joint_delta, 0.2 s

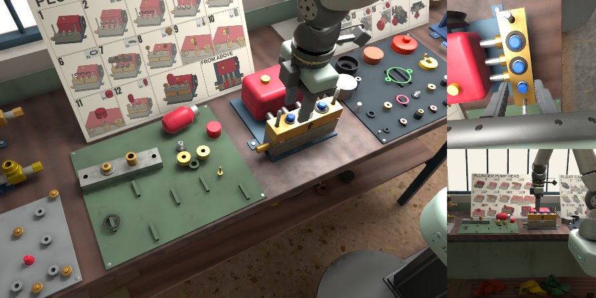R joints 30 20 -35 123 18 41 -74, 240 -355 112, 0 0 -100, 6 100 0, 39. Torso joints 532. Camera 587 5 621, -28 -53 -80, -89 45 1

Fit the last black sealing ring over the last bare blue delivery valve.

R454529504455514521604500
